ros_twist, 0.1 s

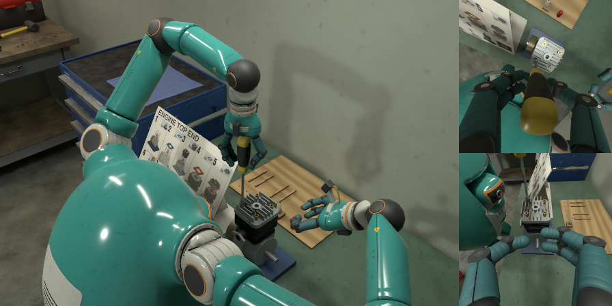R 320 -217 287, -7 83 -56, 100 7 -1, 16, tips 0 -17 129, 12 16 130, -12 16 131. L 280 -51 372, 1 0 -100, 40 -92 0, 32, tips 0 25 145, 12 -24 147, -12 -24 147. Base. Camera -285 -659 1017, 52 61 -60, 76 -65 0

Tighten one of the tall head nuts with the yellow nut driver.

right_twist: {linear: {x: 0.000, y: 0.000, z: 0.000}, angular: {x: 0.00, y: 0.00, z: 0.00}}
right_gripper: {position: 0.016}
right_thumb: {thumb_x: 0.000, thumb_y: 0.000, thumb_z: 0.000}
right_index: {index_x: 0.000, index_y: 0.000, index_z: 0.000}
right_middle: {middle_x: 0.000, middle_y: 0.000, middle_z: 0.000}
left_twist: {linear: {x: -0.002, y: -0.005, z: 0.004}, angular: {x: -0.05, y: -0.02, z: 2.06}}
left_gripper: {position: 0.033}
left_thumb: {thumb_x: 0.000, thumb_y: 0.000, thumb_z: 0.000}
left_index: {index_x: 0.000, index_y: 0.000, index_z: 0.000}
left_middle: {middle_x: 0.000, middle_y: 0.000, middle_z: 0.000}
cmd_vel: {linear: {x: 0.000, y: 0.000}, angular: {z: 0.00}}
